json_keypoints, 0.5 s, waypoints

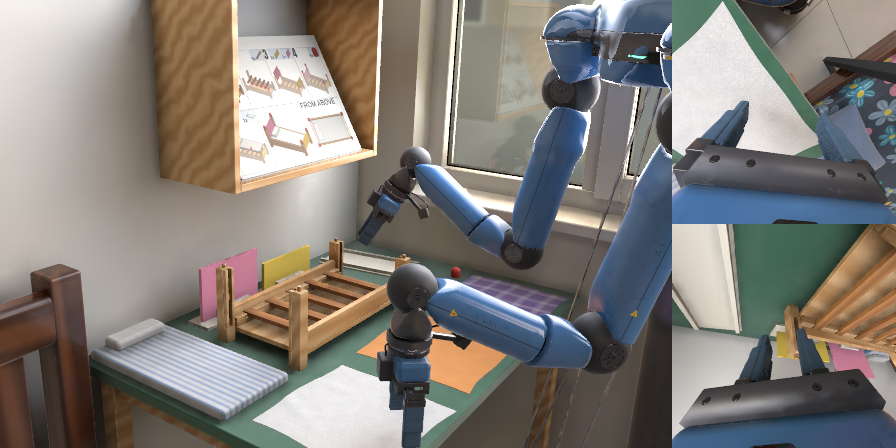R 453 -465 868, 50 -10 -86, 14 99 -4, 36. L 486 219 786, 0 0 -100, 0 100 0, 94. Base. Camera 706 1154 1399, -11 -95 -29, -99 10 2
{"right": {"points": [392.9, -452.3, 970.7, 449.3, -492.7, 868.8, 457.4, -436.9, 866.7]}, "left": {"points": [486.2, 218.7, 905.8, 486.2, 275.7, 785.7, 486.2, 161.7, 785.8]}, "base": [0.0, 0.0, 0.000]}

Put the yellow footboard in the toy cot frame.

{"right": {"points": [387.3, -504.3, 959.8, 459.4, -529.0, 862.9, 452.0, -473.1, 859.6]}, "base": [0.0, -0.1, 0.001]}
